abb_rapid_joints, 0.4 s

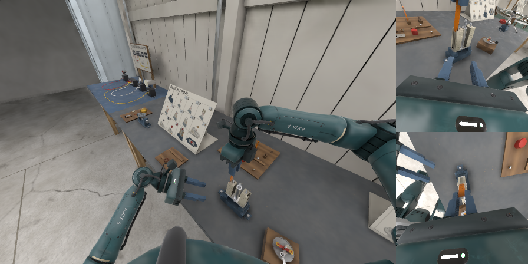R joints 82 48 -79 122 -90 99 38, 368 -170 184, -3 -2 -100, 58 -81 0, 15. L joints 12 6 -24 101 -103 83 -68, 359 -62 94, -17 -93 -34, -98 19 -2, 40. Torso joints 446. Base. Camera 115 -12 548, 79 -11 -60, -14 -99 0
T_ROB_R: MoveAbsJ [82.0,47.8,-78.7,122.0,-90.3,98.9,38.1], vmax, fine, tool0;
T_ROB_R: g_MoveTo 14.8;
T_ROB_L: MoveAbsJ [12.2,5.9,-23.6,100.8,-103.0,83.1,-68.0], vmax, fine, tool0;
T_ROB_L: g_MoveTo 40.2;
Set_torso [446.2];
Set_base [0.0,0.0,0.0];

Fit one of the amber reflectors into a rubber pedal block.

T_ROB_R: MoveAbsJ [77.7,48.0,-81.4,121.9,-95.9,95.4,37.4], vmax, fine, tool0;
T_ROB_R: g_MoveTo 0.0;
